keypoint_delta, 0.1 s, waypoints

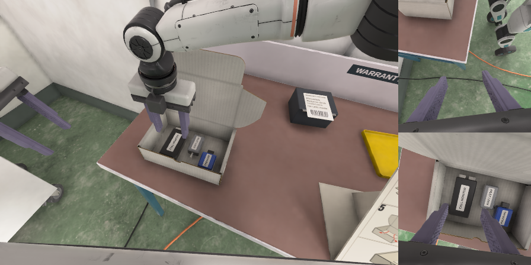R -74 390 301, 1 100 6, 96 1 -28, 65. L -368 375 264, 34 94 -3, -10 0 -99, 70. Head 3 53. Camera 494, 0 80 60, 100 0 0

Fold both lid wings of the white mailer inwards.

R582487467472494467482502558 L532494534500501500500501500 E500500
